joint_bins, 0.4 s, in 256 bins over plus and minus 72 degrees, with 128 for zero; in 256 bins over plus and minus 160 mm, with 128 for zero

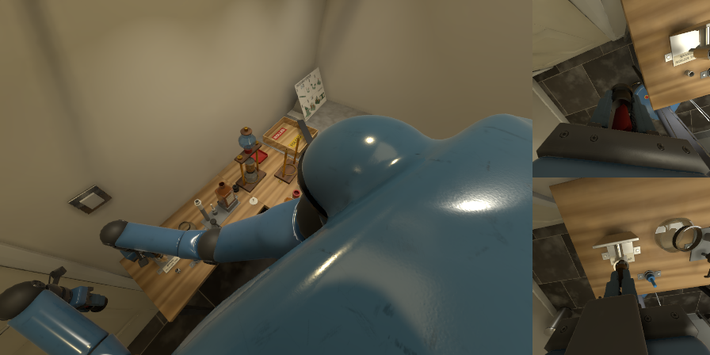R joints -33 38 56 0 -93 28, 557 99 154, 0 0 -100, 10 -99 0, 8. L joints 11 19 91 0 -110 143, 537 308 178, -1 0 -100, -44 -90 0, 33. Torso joints 816. Base. Camera 81 -56 914, 40 -46 -79, -75 -66 0

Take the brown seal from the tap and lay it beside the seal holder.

132 113 156 128 115 125 0 128 128 128 128 128 128 54 128 128 128 128
